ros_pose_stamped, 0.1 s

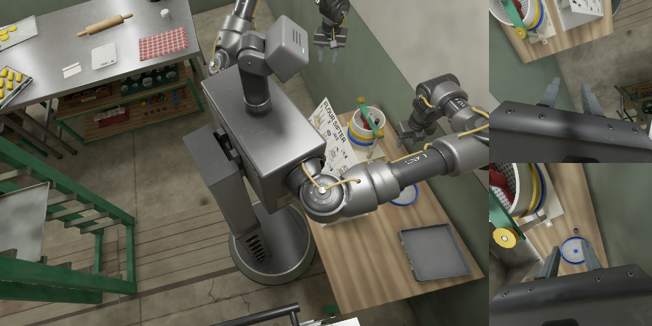R 557 -152 187, 0 0 -100, 91 -41 0, 40. L 478 244 347, 0 0 -100, -70 72 0, 40. Base. Camera -109 -432 1154, 10 48 -87, 87 -46 -15
right_pose: {position: {x: 0.5574, y: -0.1517, z: 0.1874}, orientation: {x: 0.839, y: 0.545, z: 0.001, w: 0.000}}
right_gripper: {position: 0.0399}
left_pose: {position: {x: 0.4775, y: 0.2441, z: 0.3470}, orientation: {x: -0.377, y: 0.926, z: 0.001, w: 0.002}}
left_gripper: {position: 0.0402}
base: {forward: 0.0000, left: 0.0000, turn_left: 0.000}

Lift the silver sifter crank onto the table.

right_pose: {position: {x: 0.5511, y: -0.1211, z: 0.2352}, orientation: {x: 0.824, y: 0.567, z: 0.001, w: 0.000}}
left_pose: {position: {x: 0.4773, y: 0.2445, z: 0.3473}, orientation: {x: -0.377, y: 0.926, z: 0.000, w: 0.002}}
base: {forward: -0.0002, left: 0.0000, turn_left: 0.000}
